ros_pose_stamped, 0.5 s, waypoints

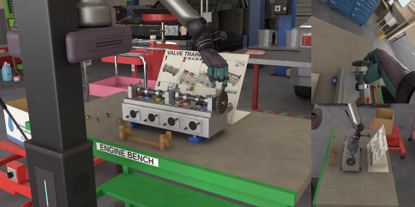R 464 -221 189, 0 0 -100, -44 -90 0, 23, tips 15 21 124, 15 75 125, 6 44 74, -10 41 63, -21 38 58. Base. Camera -735 -825 499, 77 57 -27, 59 -81 -3
pose: {position: {x: 0.4635, y: -0.2206, z: 0.1890}, orientation: {x: 0.975, y: -0.224, z: -0.001, w: 0.001}}
gripper: {position: 0.0229}
thumb: {thumb_x: 0.0147, thumb_y: 0.0214, thumb_z: 0.1242}
index: {index_x: 0.0149, index_y: 0.0750, index_z: 0.1248}
middle: {middle_x: 0.0063, middle_y: 0.0436, middle_z: 0.0736}
ring: {ring_x: -0.0101, ring_y: 0.0410, ring_z: 0.0633}
little: {little_x: -0.0210, little_y: 0.0385, little_z: 0.0584}
base: {forward: 0.0000, left: 0.0000, turn_left: 0.000}

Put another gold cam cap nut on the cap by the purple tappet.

pose: {position: {x: 0.4262, y: -0.1390, z: 0.2281}, orientation: {x: 0.988, y: 0.155, z: -0.002, w: 0.001}}
gripper: {position: 0.0228}
thumb: {thumb_x: 0.0148, thumb_y: 0.0209, thumb_z: 0.1242}
index: {index_x: 0.0145, index_y: 0.0734, index_z: 0.1249}
middle: {middle_x: 0.0061, middle_y: 0.0436, middle_z: 0.0745}
ring: {ring_x: -0.0101, ring_y: 0.0399, ring_z: 0.0660}
little: {little_x: -0.0208, little_y: 0.0390, little_z: 0.0592}
base: {forward: 0.0000, left: -0.0001, turn_left: 0.000}
